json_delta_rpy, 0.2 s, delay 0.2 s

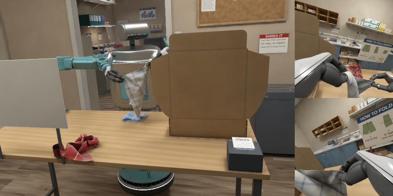R 484 60 281, 12 90 -42, 99 -14 0, 0, tips 16 40 123, 21 55 125, 4 56 124. L 454 218 353, 20 -79 -59, -97 -24 0, 0, tips 14 -42 122, 21 -54 124, 4 -54 124. Base. Camera 1746 559 536, -93 -27 -27, -26 96 -7

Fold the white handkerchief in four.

{"left": {"position": {"x": -0.1, "y": 1.0, "z": 0.0}}}
